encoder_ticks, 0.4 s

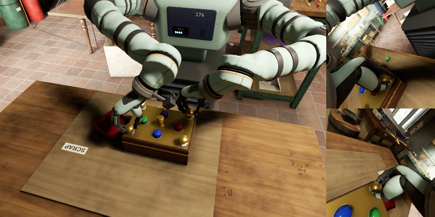R joints 113 28 -95 67 123 -123 165, 605 -76 115, 0 0 -100, 46 -89 0, 18, tips 13 24 104, 20 56 105, 5 54 105. L joints 93 53 -71 87 150 -83 -35, 505 75 114, 0 0 -100, 29 96 0, 18, tips 15 -24 104, 21 -53 105, 5 -55 105. Torso joints 210. Base. Camera 947 119 558, -68 -20 -70, -26 97 -2
3338,2364,969,2813,3451,653,3920,18,13,24,104,20,56,105,5,54,105,3109,2655,1238,3036,3750,1102,1649,18,15,-24,104,21,-53,105,5,-55,105,210,0,0,2048

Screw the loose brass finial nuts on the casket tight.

3278,2461,1061,2977,3248,766,3683,25,14,20,104,20,59,105,5,57,105,3141,2732,1176,3175,3554,1332,1907,24,15,-21,104,21,-58,105,5,-59,105,211,0,0,2048
